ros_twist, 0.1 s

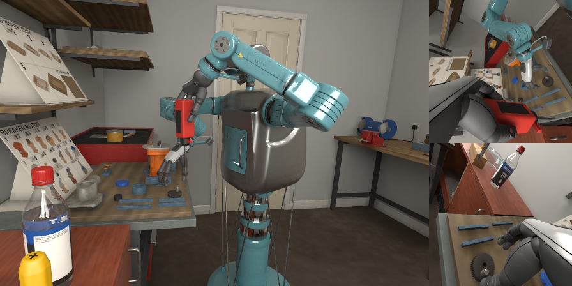R 438 102 77, 0 0 -100, 94 35 0, 67, tips 15 6 125, 21 88 126, 4 88 125. L 459 270 325, 35 8 -93, -23 97 0, 36, tips 16 -20 125, 22 -72 126, 5 -71 126. Base. Camera 692 967 392, -42 -89 -19, -91 42 3

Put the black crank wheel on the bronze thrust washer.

right_twist: {linear: {x: 0.002, y: -0.001, z: -0.077}, angular: {x: 0.00, y: 0.00, z: 0.00}}
right_gripper: {position: 0.067}
right_thumb: {thumb_x: 0.000, thumb_y: 0.000, thumb_z: 0.000}
right_index: {index_x: 0.000, index_y: 0.000, index_z: 0.000}
right_middle: {middle_x: 0.000, middle_y: 0.000, middle_z: 0.000}
left_twist: {linear: {x: 0.000, y: 0.000, z: 0.000}, angular: {x: 0.00, y: 0.00, z: 0.00}}
left_gripper: {position: 0.021}
left_thumb: {thumb_x: 0.000, thumb_y: 0.000, thumb_z: 0.000}
left_index: {index_x: 0.000, index_y: 0.000, index_z: 0.000}
left_middle: {middle_x: 0.000, middle_y: 0.000, middle_z: 0.000}
cmd_vel: {linear: {x: 0.000, y: 0.000}, angular: {z: 0.00}}
